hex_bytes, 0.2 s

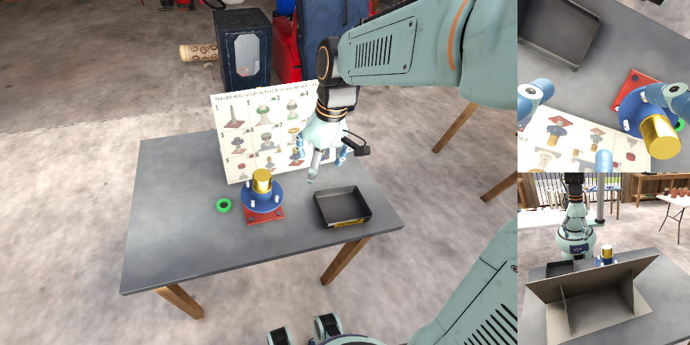R 142 421 377, 1 100 0, -99 1 -14, 86, tips 0 -56 147, 42 24 147, -42 24 147. Base. Camera 650, 0 77 64, 100 0 0

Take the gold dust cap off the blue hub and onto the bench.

7A1A448317EB7FE82B76480083F8018068018017F9801801800800800
